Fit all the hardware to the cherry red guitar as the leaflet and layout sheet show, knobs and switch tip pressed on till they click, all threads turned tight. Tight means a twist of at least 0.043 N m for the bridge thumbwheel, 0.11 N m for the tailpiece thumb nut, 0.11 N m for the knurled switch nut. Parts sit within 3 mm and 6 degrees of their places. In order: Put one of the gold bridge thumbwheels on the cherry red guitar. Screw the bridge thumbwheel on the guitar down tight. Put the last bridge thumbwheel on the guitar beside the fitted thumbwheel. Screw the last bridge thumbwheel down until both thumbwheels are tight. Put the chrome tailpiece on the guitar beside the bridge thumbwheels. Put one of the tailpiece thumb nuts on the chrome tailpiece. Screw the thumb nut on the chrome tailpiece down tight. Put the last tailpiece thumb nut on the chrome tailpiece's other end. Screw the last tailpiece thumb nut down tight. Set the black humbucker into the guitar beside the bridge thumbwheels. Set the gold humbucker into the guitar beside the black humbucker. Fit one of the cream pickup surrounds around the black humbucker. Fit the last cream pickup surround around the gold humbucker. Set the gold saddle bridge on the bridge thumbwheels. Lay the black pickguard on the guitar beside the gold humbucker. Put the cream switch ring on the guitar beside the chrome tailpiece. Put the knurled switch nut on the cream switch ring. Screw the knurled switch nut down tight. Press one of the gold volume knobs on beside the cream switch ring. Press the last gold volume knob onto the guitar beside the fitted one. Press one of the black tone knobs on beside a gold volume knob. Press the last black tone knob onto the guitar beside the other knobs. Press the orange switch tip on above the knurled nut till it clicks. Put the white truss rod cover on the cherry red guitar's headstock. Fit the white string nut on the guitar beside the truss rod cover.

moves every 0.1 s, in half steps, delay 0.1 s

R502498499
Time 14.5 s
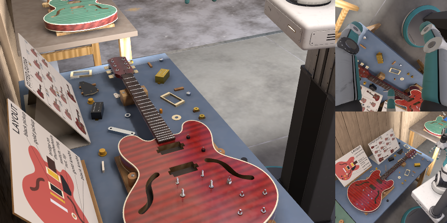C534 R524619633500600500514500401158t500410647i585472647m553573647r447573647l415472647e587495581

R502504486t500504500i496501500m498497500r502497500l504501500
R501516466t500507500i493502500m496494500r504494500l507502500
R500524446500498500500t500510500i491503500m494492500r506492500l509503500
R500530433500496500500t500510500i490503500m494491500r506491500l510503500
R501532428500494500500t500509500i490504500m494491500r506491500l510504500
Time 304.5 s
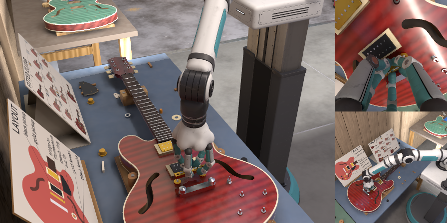C534 R509676441497600502533503406025t500491644i511497647m514522647r487522647l490498649e540563525

R502506504
R502508504
R502508504
R502506504
R502504504
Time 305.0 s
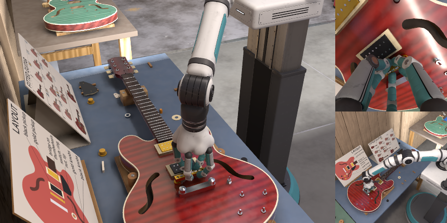C534 R509678441497600503533504406025t500491644i511497647m513522647r487523647l490498649e540566524

hold
hold
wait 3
R503498505i498505498
hold
Rl504506497
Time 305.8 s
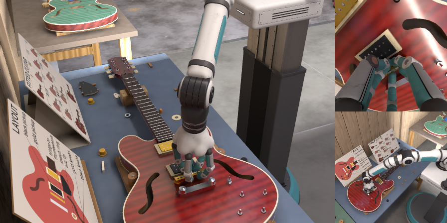C534 R509679441497600503533504406025t500491644i511497647m513522647r487523647l490498649e540567524

hold
hold
hold
hold
hold
hold
hold
hold
hold
hold
hold
hold
hold
hold
hold
hold
hold
hold
hold
hold
hold
hold
hold
hold
hold
hold
hold
hold
hold
hold
hold
Rl505505497
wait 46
R502496504t500501499
Rt500497500i502503499m499494498r501494498l500503498
R502494504t500487501i511500501m501497499r500496499l490500499
Rt500480501i518498501m502499500r498498500l480497500
R502492504i517497501r498498499l482497499
R502490504t500491501i513497500m502499500l485496499
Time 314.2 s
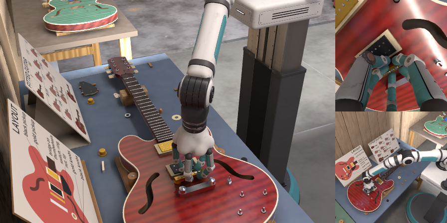C534 R509679441497600503533504406033t500480645i518496647m514522647r486523648l484496648e540566524

R502480504i506497499l494497498
R500468504497500499500t500501500i500499499m501499499l500498499
R500460504496500497500i497500500
R500462504495500494500t500502500i497500500l503500500
R502476504496500496500
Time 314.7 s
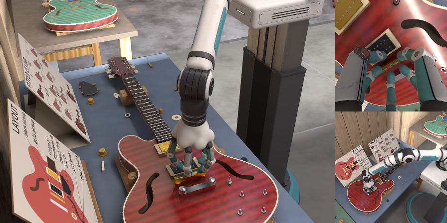C534 R509673441498600502533502406038t500471646i528493647m515521646r484521647l472493647e540561525

Rt500501501i498500500
Ri499500500
Rl501499500
R500496504t500498500i502498500m502503500r499503500l498498500
R493490517t500494500i505497500m504506500r497506500l495497500
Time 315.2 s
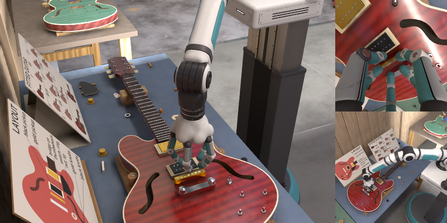C534 R509670441500600500533500406037t500473646i526493647m516521646r484521647l474493647e540558526

R483484533t500491500i508496500m505508501r495508500l491497500
R463484559500502500500t500489500i510496500m506509501r493509500l489496500
R446488583500504500500t500489500i511496500m507510500r493510500l489496500
R436492600500506500500t500489500i512496500m507510500r492510500l488496500
R433492608500506500500t500489500i512496500m507510500r493510500l488496500
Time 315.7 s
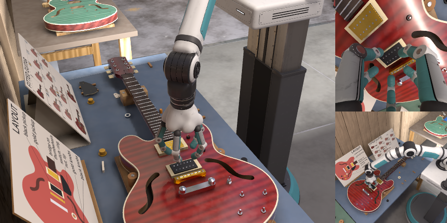C534 R501668452500600500532500405060t500461646i536488647m522530647r478530646l464488647e535548531

R430494609500508500500t500489500i512496500m507510500r493510500l488496500
R430496609500510500500t500488500i512496500m507510500r493510500l488496500
R431498611500510500500t500488500i512496500m507510500r493510500l489496500
R431498611500510500500t500488500i512496500m508510500r492510500l489496500
R430498609503512501500t500489500i512496500m508510500r493510500l489496500
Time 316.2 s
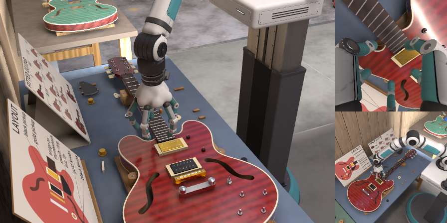C534 R482668480500600499524499403095t500444647i553483647m532545647r468545647l447483647e525536543

R430498609503512501500t500489500i511497500m507510500r493510500l488496500
R430498609500512500500t500489500i511497500m507510500r493510500l488497500
R430498609500512500500t500492500
R430498609501510502500
R430498609503510501500
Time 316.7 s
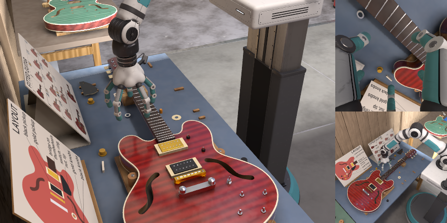C534 R462667509501600499513499401130t500427647i569478647m543559647r457559647l431478647e514531557

R430498609503512501500
R430498609500512500500
R430498609500512500500
R430498609501510502500
R430500609501510502500
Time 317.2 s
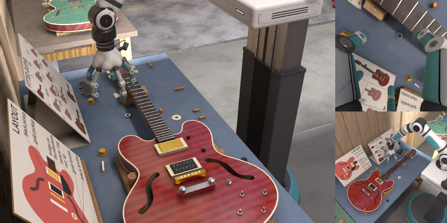C534 R442668537501600499503499400133t500426647i570477647m544560647r456560647l429477647e504531571

R430500609500512500500
R430504609500512500500
R430508609501510502500
R430516609501510502500
R432524606501508502500
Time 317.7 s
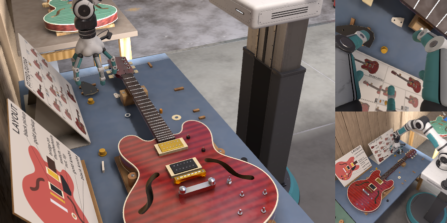C534 R423669565500600499493499400133t500426647i570477647m544560647r456560647l429477647e494536586

R441540592501506502500
R453552575503506501500
R472554543
R492546515
R503526501
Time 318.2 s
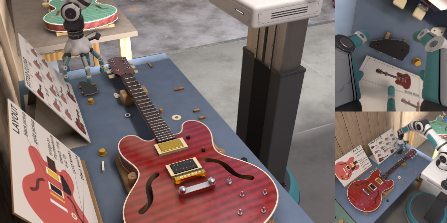C534 R408680587501600500488500401133t500426647i570477647m544560647r456560647l429477647e485552597

hold
R502498499498500501500
R502498499
hold
hold
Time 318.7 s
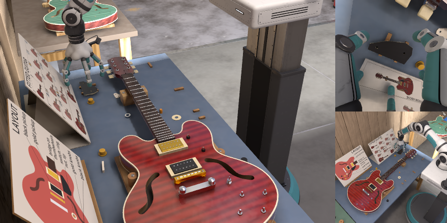C534 R408684587500600499488500401133t500426647i570477647m544560647r456560647l429477647e484554597

hold
R502498499
hold
R502500499
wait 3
Rt500517500i486504501m495494500r510486501l493497499
Rl484494495
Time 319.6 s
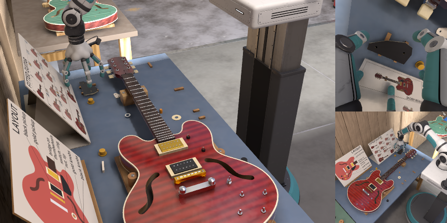C534 R408684586500600500488500401133t500426647i570477647m544560647r456560647l429477647e484554596

Rm495494500r510486501l484494495
Rt500506500i491503499r509487500l484495494
Rm499498500r508488500l484495493
Rt500501500r508489500l486496493
Rr508490500l488496494
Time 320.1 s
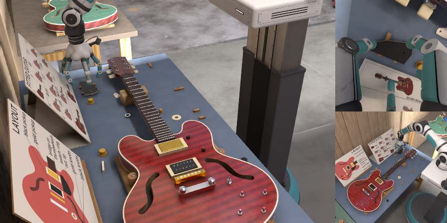C534 R408684586500600500488500401100t500443647i554482647m539554647r470541648l409470641e484554596

Rr508490499l491497495
Rr507491499l493498497
Rr504494499l494498497
Rl494498497
Rl494498496
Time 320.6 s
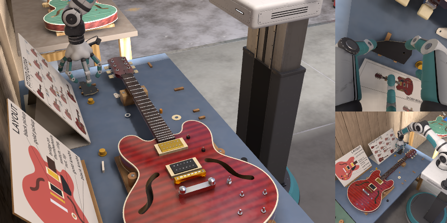C534 R408684586500600500488500401088t500443647i553483647m539553647r480528647l394466633e484554596

hold
R503502501
R505506502
R505508502503502501500
R503508501
R502510499500500500500
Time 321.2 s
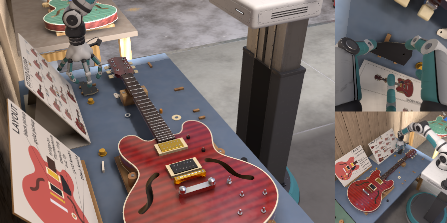C534 R408685587500600500487500401088t500443647i553483647m539553647r481527647l388464630e484555596

R501510502
R501510502
R503510501
R503510501
R503508501
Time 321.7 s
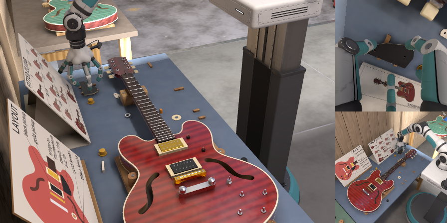C534 R408689586500600500487500401088t500443647i553483647m539553647r481527647l388464630e484557596

R501508502
R501510502
R503510501
R503510501
R500508500
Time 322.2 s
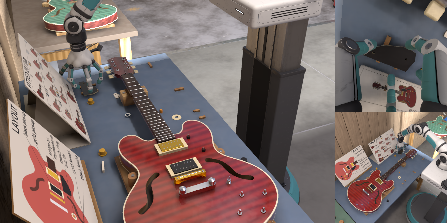C534 R408692587500600500487500401088t500443647i553483647m539553647r481527647l388464630e483560596

R500508500
R503510501
R503510501
R503510501
R503510501
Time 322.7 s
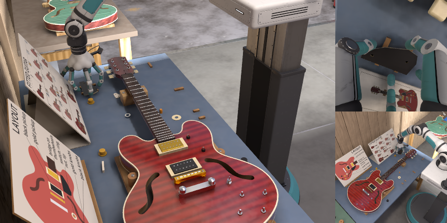C534 R408695586500600500487500401088t500443647i553483647m539553647r481527647l388464630e483562596

R503510501
R501508502
hold
hold
hold
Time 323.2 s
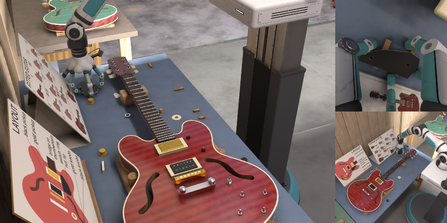C534 R408697587500600500487500401088t500443647i553483647m539553647r481527647l388464630e482565596

Rt500508500i492503500m495493500r505493500
hold
Rr505493500
Rt500502500r506493500
Rt500501500i498501500r506493500
Rt500503499i496501499m498498499r507493498
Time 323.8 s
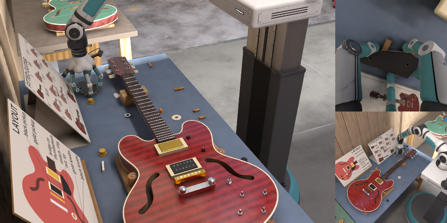C534 R408697587500600500487500401074t500450647i546485647m534547647r484521648l388464630e482564596

Rt500504498i495502499m498497499r509491496
Rt500505498i493503498m498496499r509492495
Rt500506498i492504498m498496499r508494495
Ri491506497m497496499r506496496
Rt500506499i491507497r506498496
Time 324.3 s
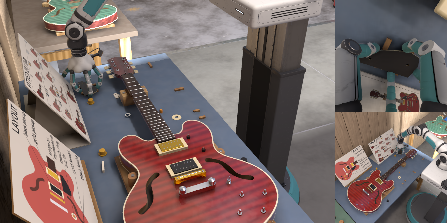C534 R408697586500600500487500401071t500451646i545484646m534546646r486519648l388464630e482564596

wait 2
R502496499
R502494499
R502490499
R503488501
R501484502
